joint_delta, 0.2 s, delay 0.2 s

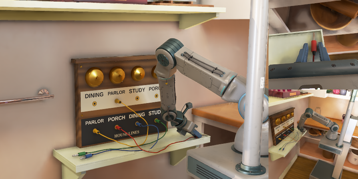R joints -32 60 -33 105 135 -34 138, 565 -115 15, 9 -78 -61, -99 -11 -1, 26. Torso joints 543. Base. Camera -910 963 551, 88 -44 -17, -45 -89 0

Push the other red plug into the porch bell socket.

R494494497506495503499474 B500500500
